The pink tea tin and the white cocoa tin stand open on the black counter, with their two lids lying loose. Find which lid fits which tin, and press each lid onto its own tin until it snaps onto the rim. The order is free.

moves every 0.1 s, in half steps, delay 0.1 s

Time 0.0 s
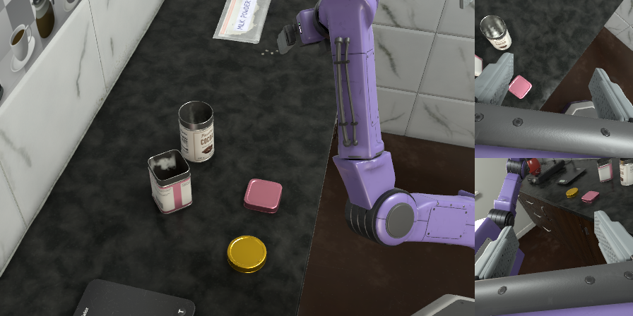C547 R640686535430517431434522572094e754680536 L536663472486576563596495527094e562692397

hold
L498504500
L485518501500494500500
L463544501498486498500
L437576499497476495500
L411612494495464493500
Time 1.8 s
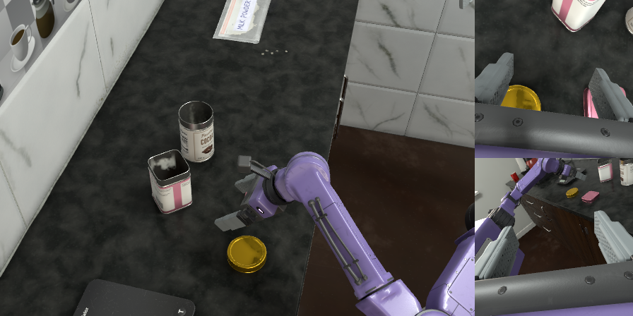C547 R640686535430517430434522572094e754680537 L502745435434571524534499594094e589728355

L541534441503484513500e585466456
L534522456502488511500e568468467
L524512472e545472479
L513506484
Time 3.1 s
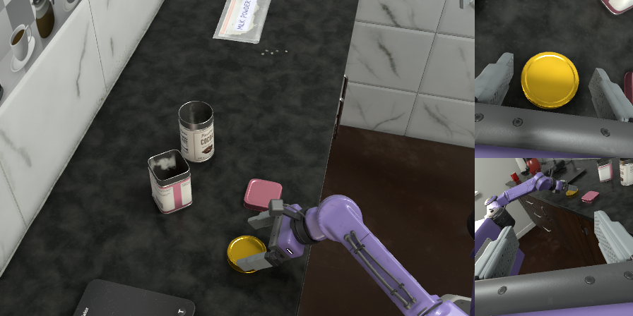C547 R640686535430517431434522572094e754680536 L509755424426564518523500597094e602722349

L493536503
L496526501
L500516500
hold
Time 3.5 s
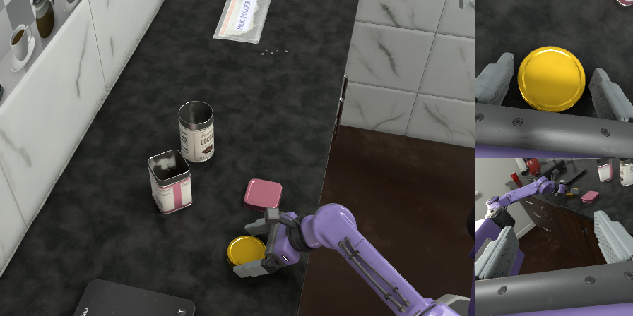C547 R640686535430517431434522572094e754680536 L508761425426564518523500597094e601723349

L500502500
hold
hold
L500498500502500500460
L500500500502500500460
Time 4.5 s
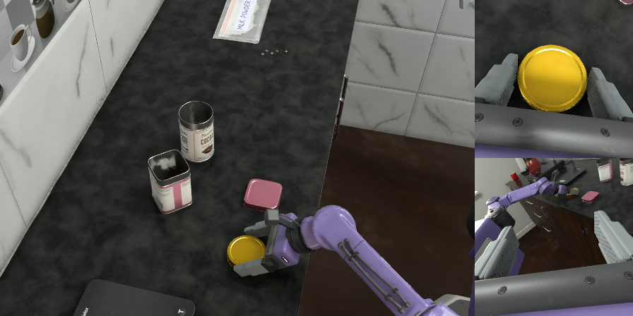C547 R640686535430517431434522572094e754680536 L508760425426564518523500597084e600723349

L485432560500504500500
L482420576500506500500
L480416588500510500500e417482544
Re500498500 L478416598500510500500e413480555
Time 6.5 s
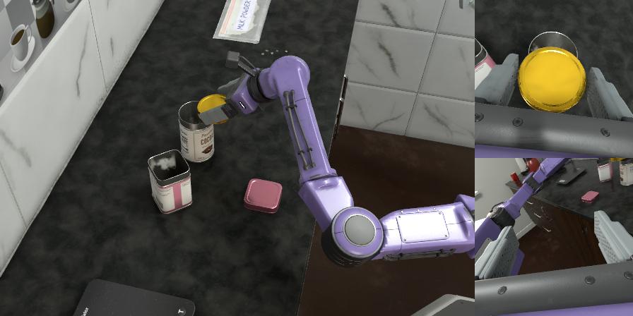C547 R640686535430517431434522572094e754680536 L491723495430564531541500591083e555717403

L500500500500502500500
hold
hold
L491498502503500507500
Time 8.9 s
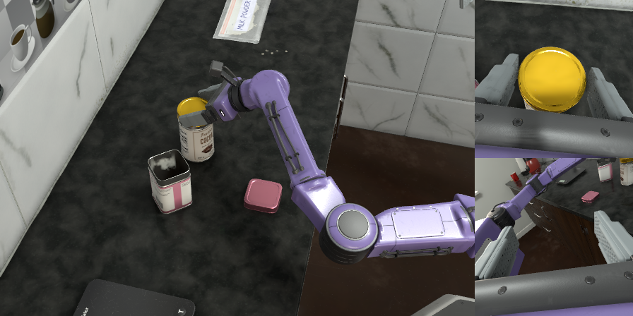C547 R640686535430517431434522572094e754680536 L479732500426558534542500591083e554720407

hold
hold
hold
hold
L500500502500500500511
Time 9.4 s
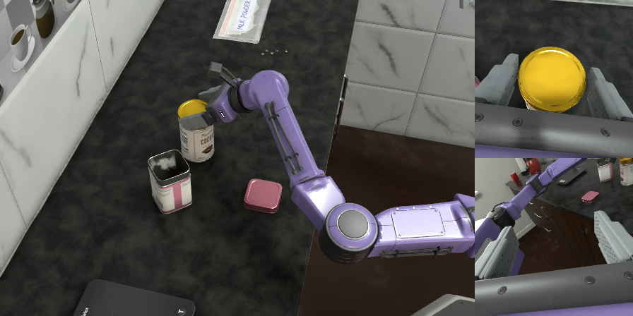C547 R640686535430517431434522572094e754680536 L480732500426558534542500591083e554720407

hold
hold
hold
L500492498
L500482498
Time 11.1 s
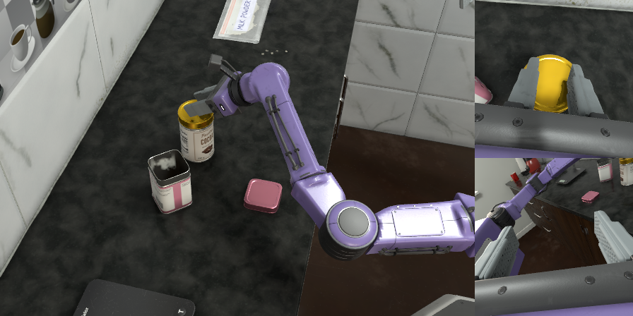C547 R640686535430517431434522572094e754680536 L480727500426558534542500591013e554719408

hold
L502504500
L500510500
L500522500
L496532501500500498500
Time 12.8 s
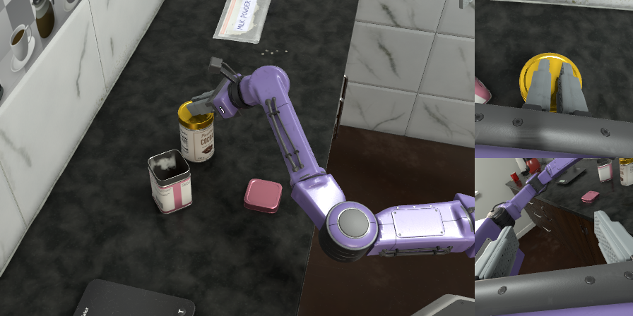C547 R640686535430517431434522572094e754680536 L480728500426558534542500591014e554719407

hold
hold
hold
hold
L517492485500498500540
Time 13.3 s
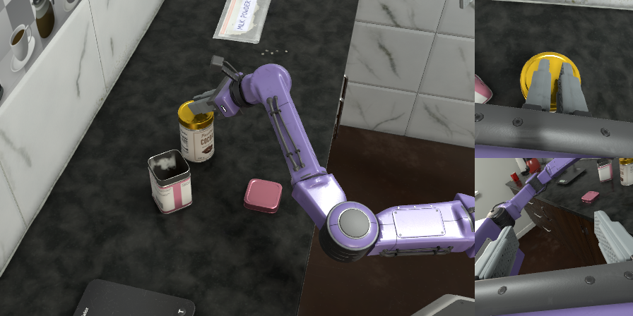C547 R640686535430517431434522572094e754680536 L481728500426559534542500591014e554718407

L536486467500496500540
L558486445500494498540
L574494430499492496540
L584510419499490496539
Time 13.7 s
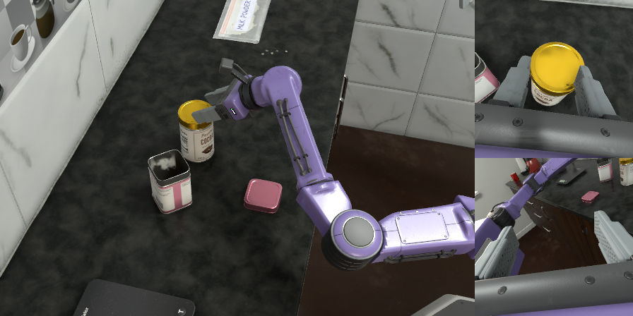C547 R640686535430517430434522572094e754680536 L489726492426559532539500592085e555718399

L589528414497488495500
L591546415497486493500
L589560416497486493500
L584572421497486493500
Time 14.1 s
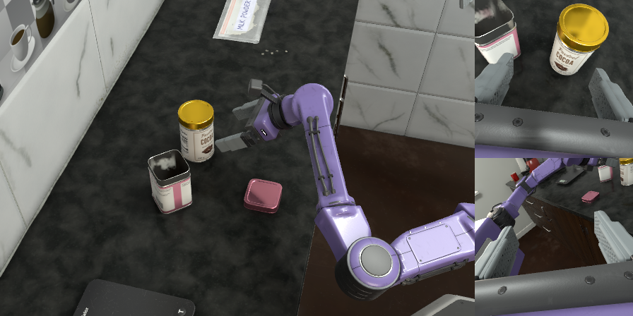C547 R640686535430517430434522572094e754680536 L503731478425561526533500594094e561719384

L579580426497486493500e546498426
L569582435499488494500e544490438
L559578443499490496500e537492448
L546566456499492496500e531494459
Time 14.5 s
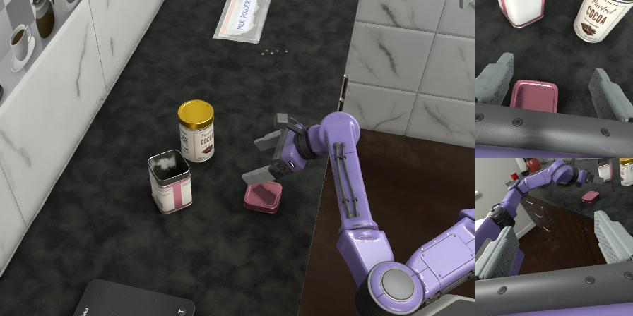C547 R640686535430517430434522572094e754679536 L515744467425563521526500597094e568718373

L535552468
L520532482
L510516492
hold
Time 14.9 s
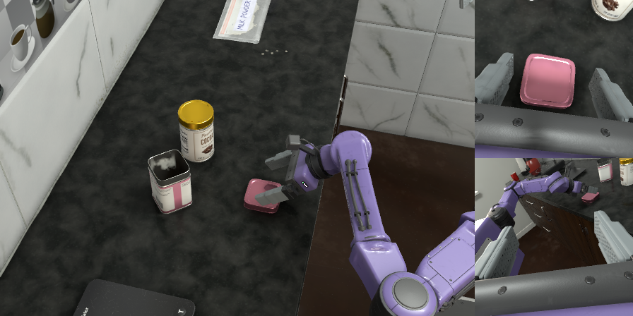C547 R640686535430517431434522572094e754679536 L520751463425564519524500597094e571718369

hold
hold
L496516501
L492532500
L489544502
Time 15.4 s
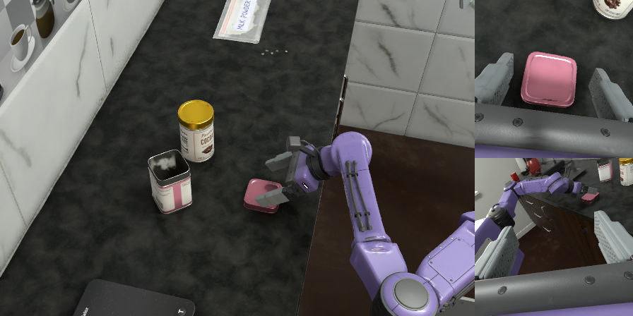C547 R640686535430517431434522572094e754679536 L520752463426564519524500597094e571718369

L489544502
L493536503
L498526502
L500516500
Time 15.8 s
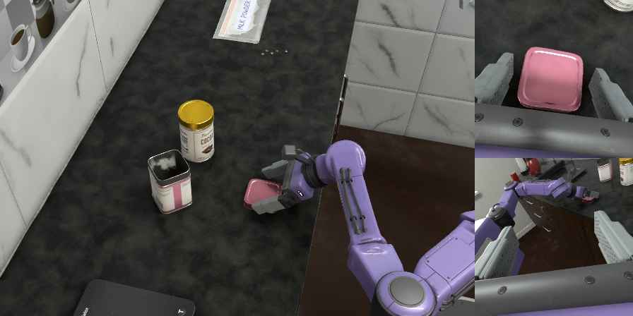C547 R640686535430517431434522572094e754679536 L518760463426564519524500597094e570718370

hold
hold
L500500500
hold
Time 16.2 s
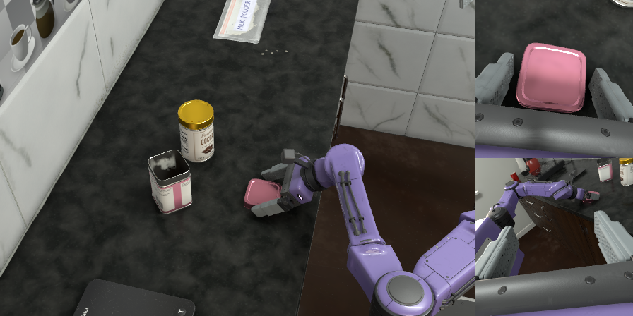C547 R640686535430517431434522572094e754679536 L518761463426564519524500597094e570718370

hold
L500500500500500500460
L500500500500500500460
L500500500500500500460
L500500500500500500490
L496486501500498500490
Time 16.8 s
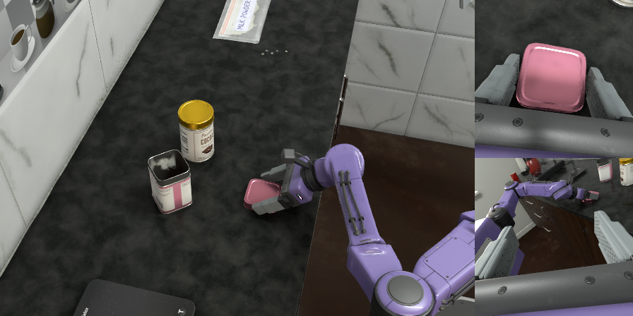C547 R640686535430517431434522572094e754679536 L518761463426564519524500597081e570718370

L485464501500496500490
L473438503500488500500
L461416502500474500500
L453404502500462500500
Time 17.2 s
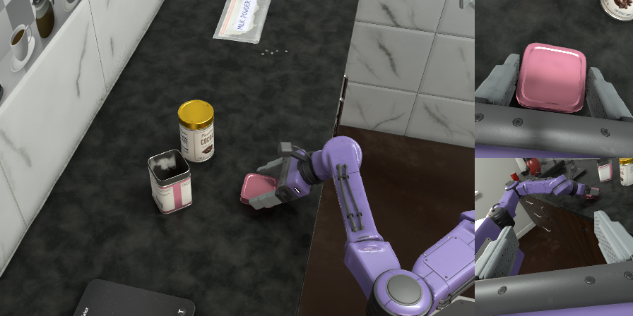C547 R640686535430517431434522572094e754679536 L514753463425564514518500598081e568718373

L442398502500454502500
L434398505500450502500
L427400505500450502500
L419410508500450500500
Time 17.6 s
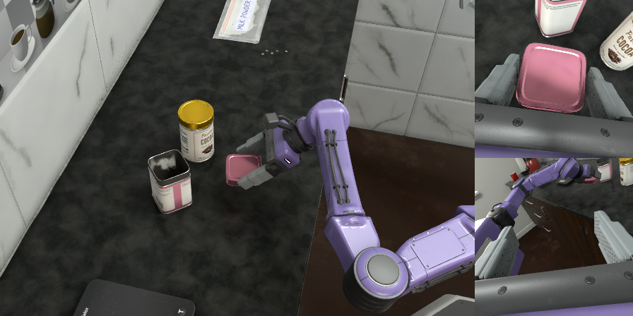C547 R640686535430517431434522572094e754679536 L504736464424564493491500600081e560719387

L410422510500450500500
L406442511500452500500
L406464511500456502500e479488610
L416488511500464502500e486496597
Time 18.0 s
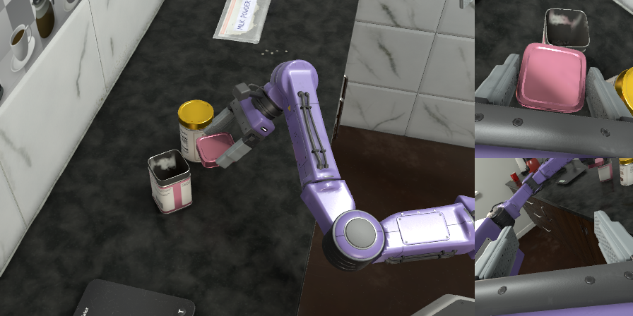C547 R640686535430517431434522572094e754680536 L487725466430565471461500592081e554716406

L431508508497476504500
L452516506498488502500
hold
L488506500500498502500
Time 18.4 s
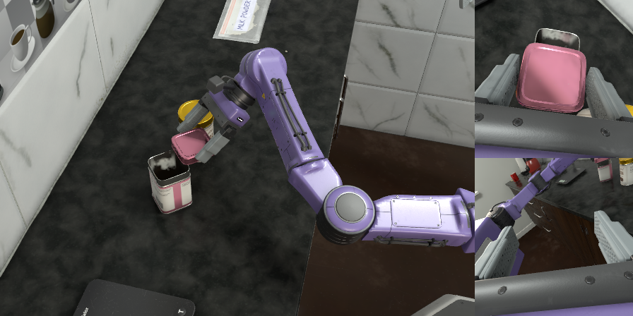C547 R640686535430517431434522572094e754679537 L479727467433565464454501589081e553717416

hold
hold
hold
L485498493497500505500
L470498486493500513500
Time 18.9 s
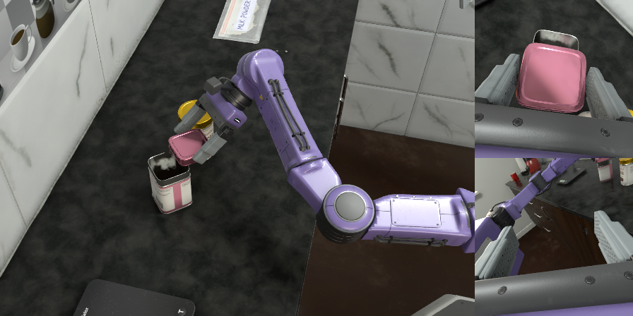C547 R640686535430517431434522572094e754679537 L479727467432564464453500588081e553717416

L457502479490500518500
L452508478489502522500
L459514481490502520500
L470516486492502517500
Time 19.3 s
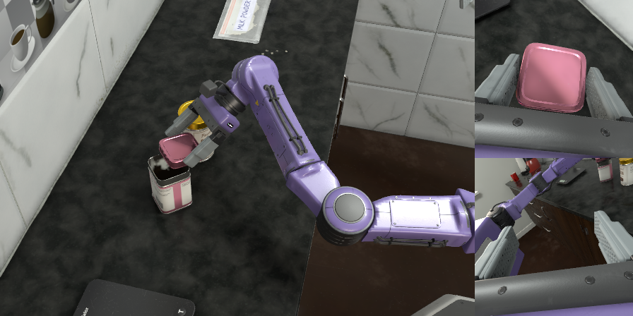C547 R640686535430517431434522572094e754679537 L472727464426555461453500588081e553719415

L485518493
L493518496
L493514494
L487508493
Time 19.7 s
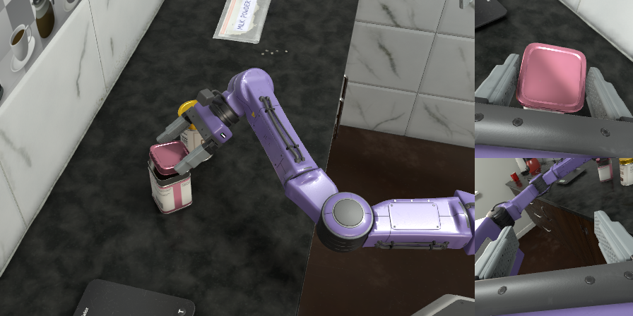C547 R640686535430517431434522572094e754679537 L469730462423550460454500589081e553721413

L487508493504498493500
L491512496507500485500
L496514497511500478500
L498518498513500478500
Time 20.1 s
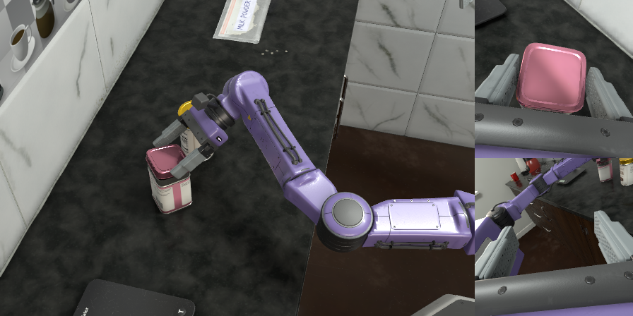C547 R640686535430517431434522572094e754679537 L467732461426554461454500589081e553720415

L500520500510500482500
L500520500506500489500
L500516500
hold
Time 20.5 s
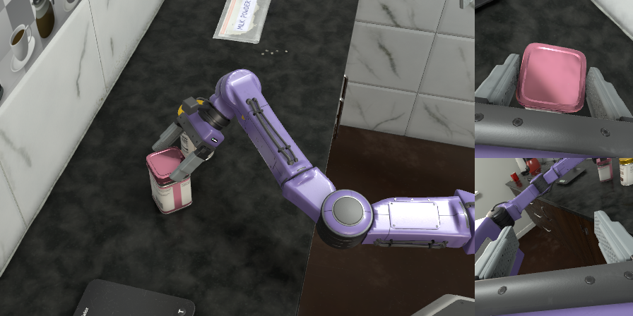C547 R640686535430517431434522572094e754679537 L467735461431563464454500589081e553720415

L502502500500500498500
hold
L500500500
hold
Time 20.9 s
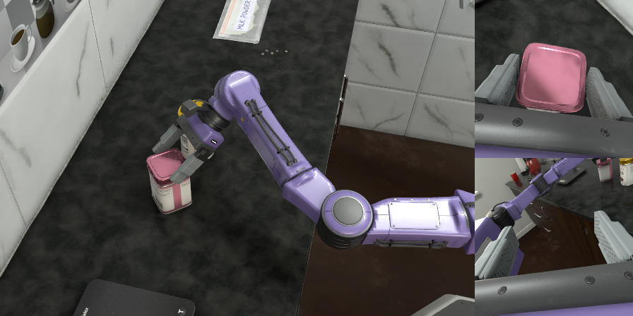C547 R640686535430517431434522572094e754679537 L467736461432564464454500589081e553720415

hold
L500500500500500500513
hold
hold
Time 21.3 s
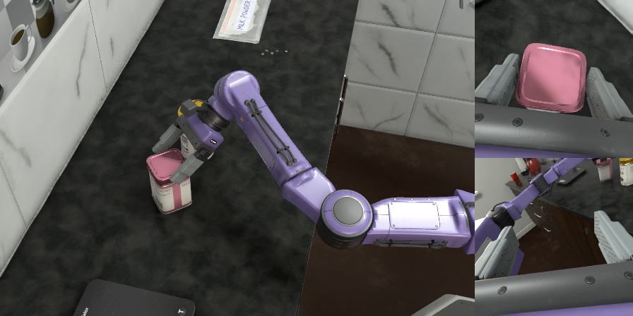C547 R640686535430517431434522572094e754679537 L467736461432564464454500589094e553720415

hold
L500492500
L500480500
L500470500
L500466500
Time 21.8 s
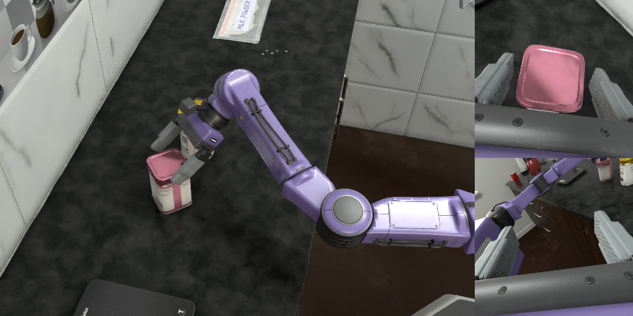C547 R640686535430517431434522572094e754679537 L467734461432564464454500589094e553719416

L500472500
hold
hold
hold
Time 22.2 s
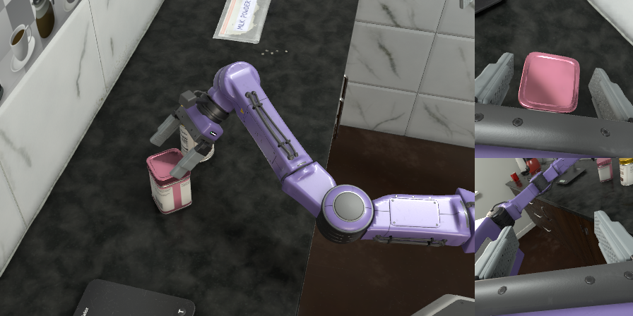C547 R640686535430517431434522572094e754679537 L467730461432564464454500589094e553718417

hold
L502500500500500500460
L502500500500500500460
L500500500500500500460
L500500500500500500460
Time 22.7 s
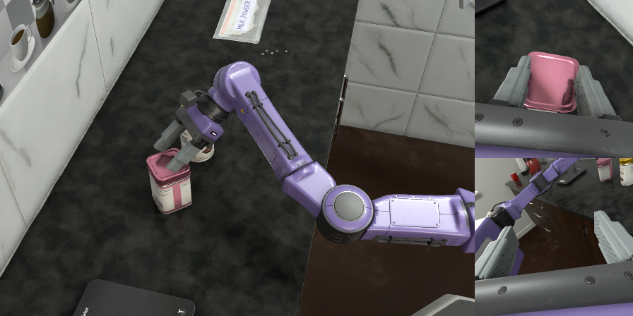C547 R640686535430517431434522572094e754679537 L467730461432564464454500589031e553718417

L500500500500500500468
hold
L500504498
L500512498
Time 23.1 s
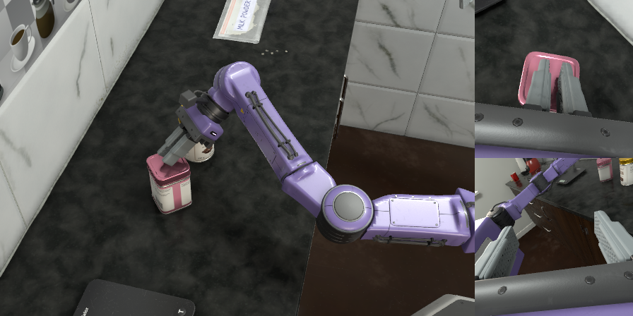C547 R640686535430517431434522572094e754679537 L467731461432564464454500589014e553718417

L498522498
L496532499502500498500
L495538497
L491550496501500494500
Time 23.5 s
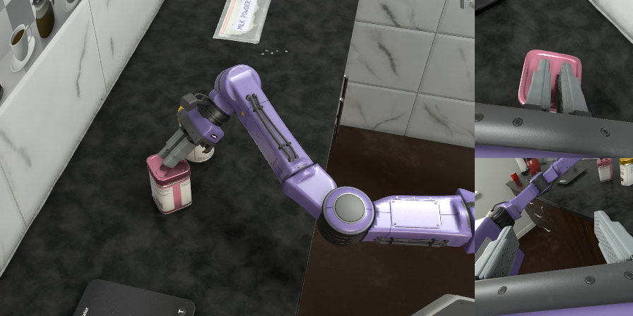C547 R641686535430517431434522572094e754679537 L467732461431564465454499589014e553719416

L487554495
hold
L484544497
L484516501500500498500
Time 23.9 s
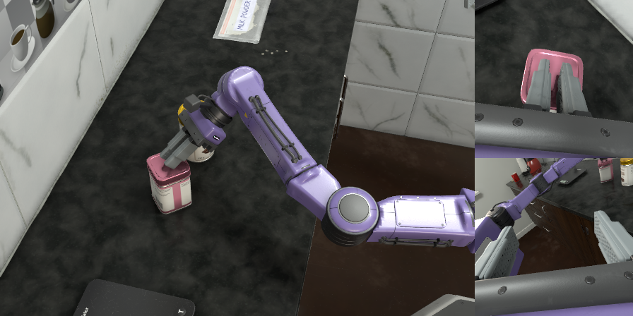C547 R643686535430516431434522572094e754679537 L468732461430563465454499589014e553720416

hold
L485516501
hold
hold
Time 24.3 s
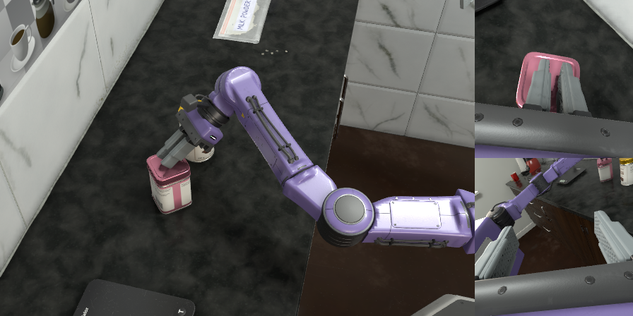C547 R641686535430517430434522572094e754679537 L466732461430562465454499589014e553719416

hold
L494514499
L494512499
L496510499
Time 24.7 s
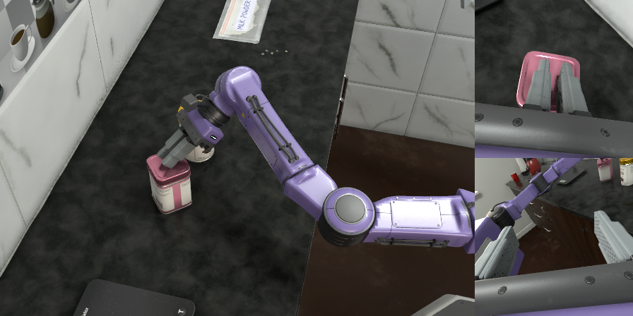C547 R641686535430517431434522572094e754679537 L466732461430562465454499589014e553719416

L496508499
L496506499
L496504499
L496502499
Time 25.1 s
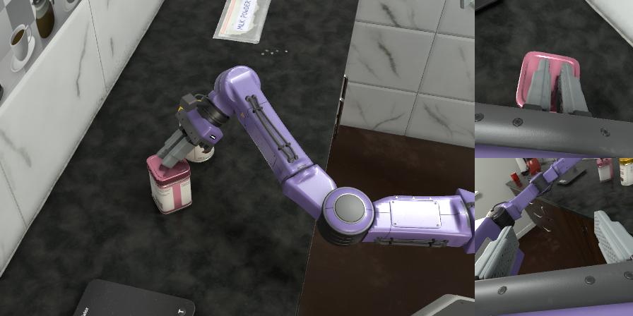C547 R640686535430517431434522572094e754679537 L466732461431563465454499589014e553719416

L498500500
L500498498500500498500
L502496498499498496500
L504494499
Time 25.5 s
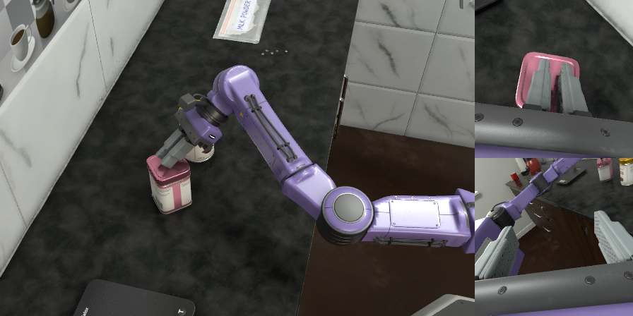C547 R640686535430517431434522572094e754679537 L466732461431564465454499589014e553719416

hold
L506496501
L506498501
L506498501
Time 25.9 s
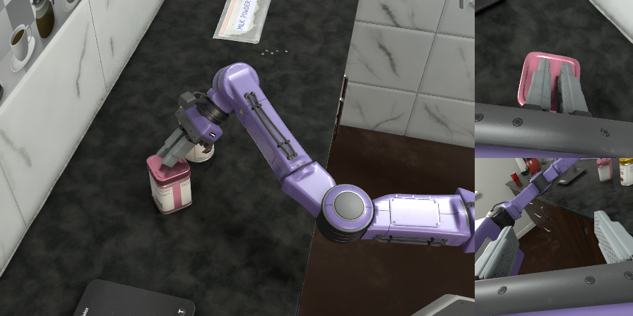C547 R640686535430517431434522572094e754679537 L467731461432564464453500589014e553718417

hold
hold
L502500500
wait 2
L513482507500500498540
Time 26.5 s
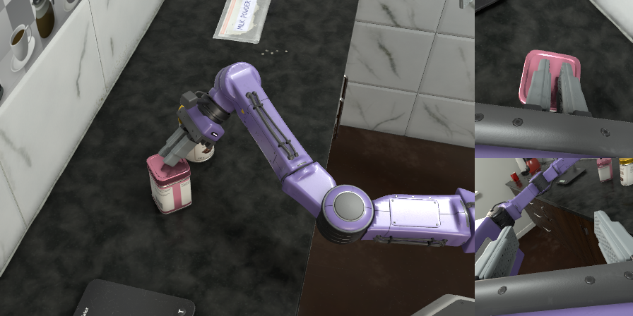C547 R640686535430517431434522572094e754679537 L467731461432564464453500589014e553718416

L526462514502500498540
L548442526503500496540
L565434532503500496540
L574434538
